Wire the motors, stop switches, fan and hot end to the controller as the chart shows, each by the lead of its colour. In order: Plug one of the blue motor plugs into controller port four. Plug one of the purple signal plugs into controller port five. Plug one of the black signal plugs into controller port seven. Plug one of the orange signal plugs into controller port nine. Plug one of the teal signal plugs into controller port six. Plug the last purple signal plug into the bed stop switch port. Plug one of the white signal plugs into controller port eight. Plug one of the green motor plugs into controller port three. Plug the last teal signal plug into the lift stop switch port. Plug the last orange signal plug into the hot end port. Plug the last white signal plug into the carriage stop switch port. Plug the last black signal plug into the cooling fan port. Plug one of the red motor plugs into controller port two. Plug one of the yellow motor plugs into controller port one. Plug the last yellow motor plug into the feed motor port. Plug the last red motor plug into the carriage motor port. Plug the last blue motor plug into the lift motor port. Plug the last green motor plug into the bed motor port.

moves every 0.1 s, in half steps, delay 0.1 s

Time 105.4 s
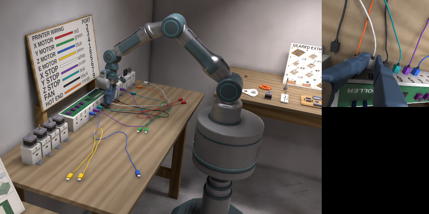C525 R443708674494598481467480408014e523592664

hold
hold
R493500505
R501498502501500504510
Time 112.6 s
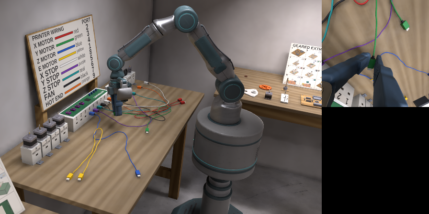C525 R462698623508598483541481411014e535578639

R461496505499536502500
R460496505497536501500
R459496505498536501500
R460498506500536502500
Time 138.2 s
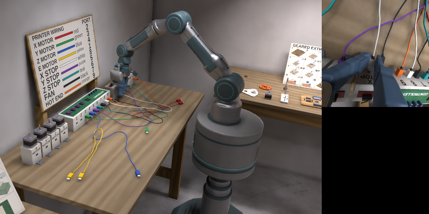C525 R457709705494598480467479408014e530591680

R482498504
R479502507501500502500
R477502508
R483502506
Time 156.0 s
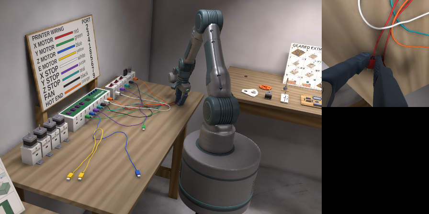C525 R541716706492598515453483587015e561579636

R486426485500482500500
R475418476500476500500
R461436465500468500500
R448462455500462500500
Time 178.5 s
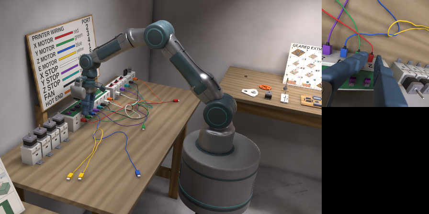C525 R423698618493598481467480408021e506588601

R494538496
R494544494
R495538493500500500496
R501520497
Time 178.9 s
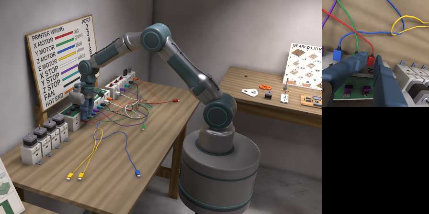C525 R422706617493598481467480408021e503592601

R505506502
hold
hold
R503496501500500500483
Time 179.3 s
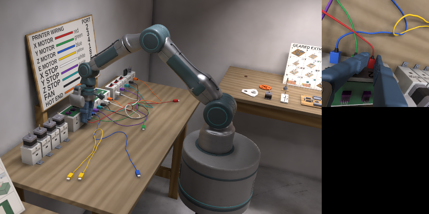C525 R422708617493598481467480408017e502593602

hold
hold
R502496499
hold
hold
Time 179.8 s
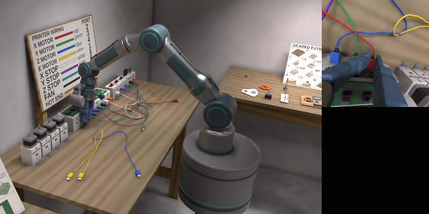C525 R422708618494598480467479408014e502593602

R509496497
R517496494
R526496491
R536496487
R540496486
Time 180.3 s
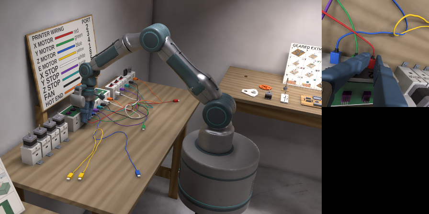C525 R423708617493598481468479408014e503591601

R528498488
R517502494
hold
hold
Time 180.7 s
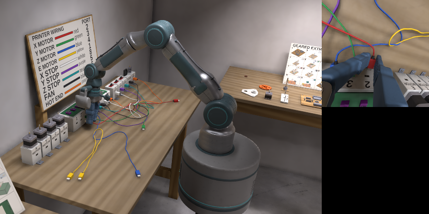C525 R430708615493598481467480408014e506588600

hold
R513478493500492500500
R525458491500482500500
R535454497502472499500
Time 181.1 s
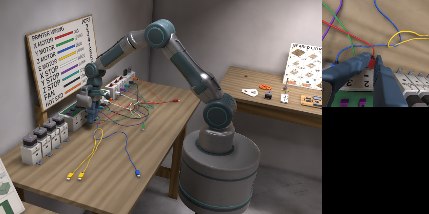C525 R431705614494598481471480406014e507587600

R543464505502466499500
R547478510500464500500
R549488515500464498500
R548494518502464498500
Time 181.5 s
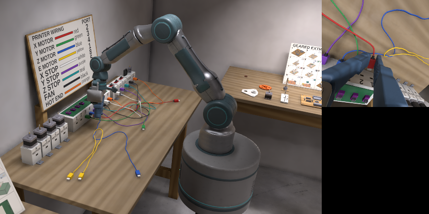C525 R440699616498598480496480402014e513581599

R548498520502462498500
R549500519502462500500
R550500521502464500500
R549500521500464498500
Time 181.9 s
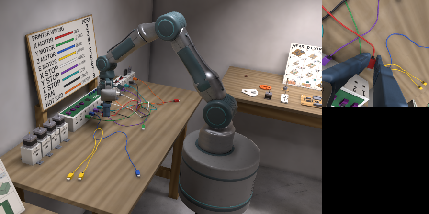C525 R450699620504598482524481405014e517579600

R548500520501464498500
R548500522503464499500
R549500522503464499500
R548500521503462499500
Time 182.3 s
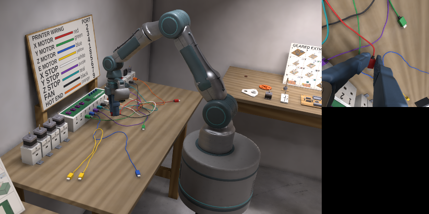C525 R461700625509598484549482415014e521576601

R548500521501462498500
R547498520500464500500
R548500520502464501500
R550500521503464500500
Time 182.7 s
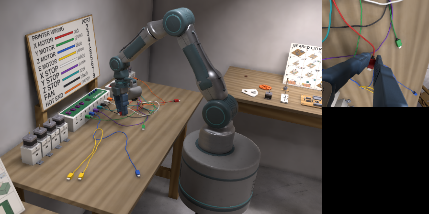C525 R471700630512598487571482432014e525574602

R547500520501464499500
R546500520502464499500
R545500520502466499500
R529498511502478499500
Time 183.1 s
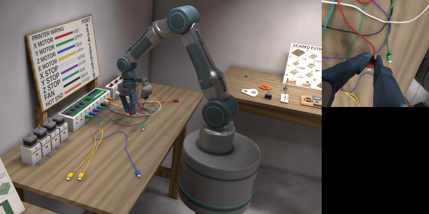C525 R481701635515599492587483454014e530572603

hold
R501498497500500500500
hold
hold
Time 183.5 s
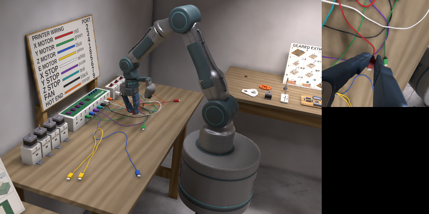C525 R483701636516599493590483459014e531571603

R494512507
R487526515
R483538516
R484540514
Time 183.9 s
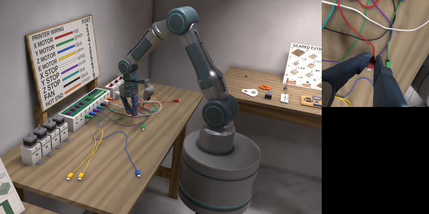C525 R481705638516598493590483459014e529573605

R491538509
R497532503
R500526500
R502520499501500502510
